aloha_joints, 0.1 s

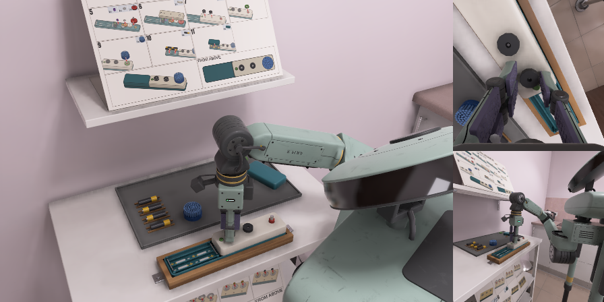R joints 81 109 -50 126 -50 107 18, 505 -52 932, 0 0 -100, -65 76 0, 28. Torso joints 495. Base. Camera 38 475 1611, 56 -62 -55, -73 -68 1
[1.413, 1.898, -0.881, 2.207, -0.873, 1.869, 0.311, 0.23, 0.495, 0.000, 0.000, 0.000]

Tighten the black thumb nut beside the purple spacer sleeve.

[1.403, 1.885, -0.876, 2.208, -0.878, 1.880, -0.219, 0.24, 0.495, 0.000, 0.000, 0.000]
